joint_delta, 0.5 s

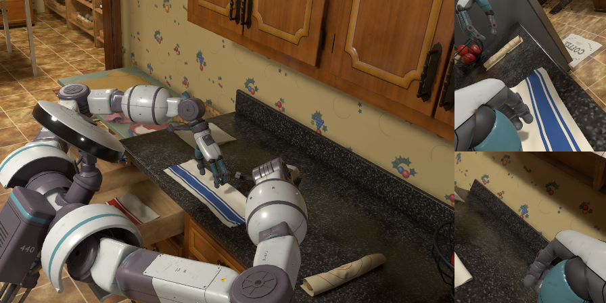R joints -4 110 53 127 77 -44 42, 690 -234 1078, 29 13 -95, 87 39 31, 27, tips 21 34 153, 29 82 154, 6 81 155. L joints -45 124 89 109 115 -61 -41, 688 140 964, 12 0 -99, -3 100 -1, 76, tips 21 -10 153, 30 -106 155, 5 -106 154. Torso joints 295. Base. Camera -306 -1171 1957, 55 68 -47, 79 -60 6

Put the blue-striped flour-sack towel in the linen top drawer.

R500500500500500501499500t500500500i500500500m500501500 L490505488502494516489501t500500500i500500500m500500500 B500500500
